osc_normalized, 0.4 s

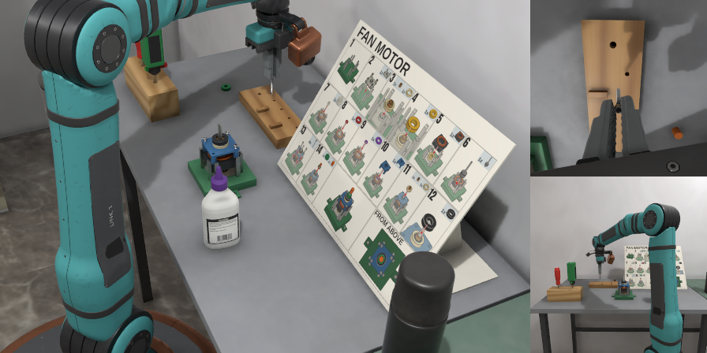R 632 194 111, 0 0 -100, 100 -4 0, 8. Camera -248 -828 889, 50 60 -62, 77 -64 0

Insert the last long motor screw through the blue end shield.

[-0.424, -0.217, 0.293, 0.002, -0.007, -0.325, 1.00]
